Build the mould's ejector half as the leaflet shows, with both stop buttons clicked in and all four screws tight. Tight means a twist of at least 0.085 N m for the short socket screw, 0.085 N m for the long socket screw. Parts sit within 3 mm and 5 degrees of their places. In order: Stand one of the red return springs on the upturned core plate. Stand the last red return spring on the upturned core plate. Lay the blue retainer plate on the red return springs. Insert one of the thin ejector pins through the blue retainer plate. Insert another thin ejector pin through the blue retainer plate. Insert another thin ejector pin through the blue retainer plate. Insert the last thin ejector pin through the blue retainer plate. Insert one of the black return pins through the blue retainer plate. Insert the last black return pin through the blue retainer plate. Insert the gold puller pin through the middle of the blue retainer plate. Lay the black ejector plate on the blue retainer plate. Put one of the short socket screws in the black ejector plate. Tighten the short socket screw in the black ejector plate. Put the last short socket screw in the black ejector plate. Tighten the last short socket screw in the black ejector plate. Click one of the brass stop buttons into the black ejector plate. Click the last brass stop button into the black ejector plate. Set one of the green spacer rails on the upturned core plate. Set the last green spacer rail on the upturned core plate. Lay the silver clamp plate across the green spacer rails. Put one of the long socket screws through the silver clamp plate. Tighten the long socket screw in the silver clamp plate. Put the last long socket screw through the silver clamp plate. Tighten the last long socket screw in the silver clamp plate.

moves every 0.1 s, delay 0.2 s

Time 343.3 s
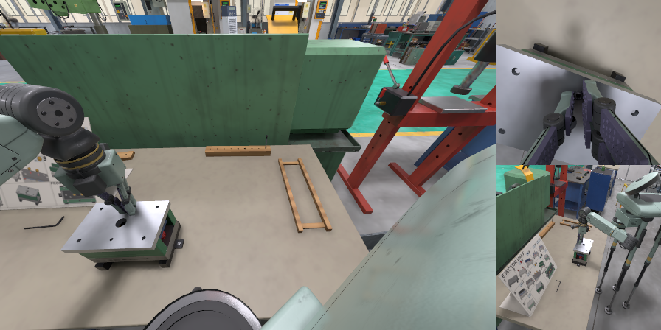C543 R424587308500600500598500518009e407549223

R497500500500560500500e501498499
R497500501500559501500e499502502
R497500501500559501500e500500502
R497500502500559500500e500498502
R498500502499558500500e499499503
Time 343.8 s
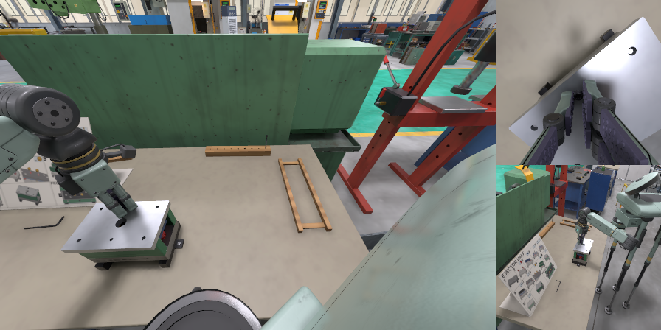C543 R423587309500600501563501422009e407550223

R499500503500559500500e500498503
R499500503500560501500e499501505
R500500503500558501500e499500504
R500500503500555500500e497505506
R500500502500536500500
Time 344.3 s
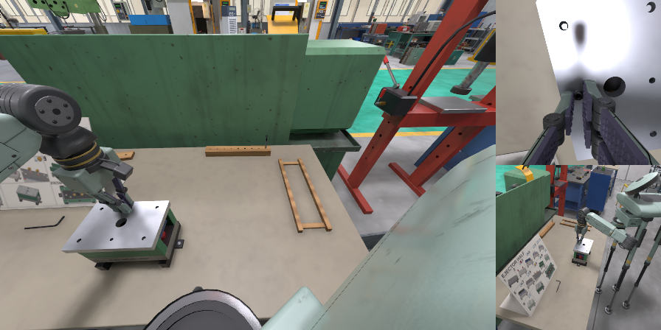C543 R422587310500600500464500407009e406550225

R499500501500514500506
R499500500
R499500500500495500500
R500500499500476500500
R500500498500455500500
